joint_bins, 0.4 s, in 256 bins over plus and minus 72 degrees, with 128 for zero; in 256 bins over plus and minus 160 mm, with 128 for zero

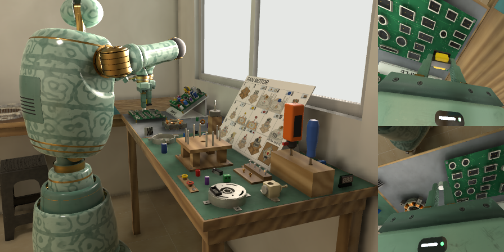R joints 112 6 -107 95 -107 88 -89, 450 32 96, 0 0 -100, 50 86 0, 13. L joints 76 20 -50 72 109 -139 70, 610 179 85, -1 1 -100, 34 94 1, 41. Torso joints 239. Base. Camera -627 -1227 389, 73 64 -24, 66 -75 -1

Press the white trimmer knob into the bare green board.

128 128 128 128 128 128 128 0 129 119 134 108 109 138 96 72 128 128 128 128
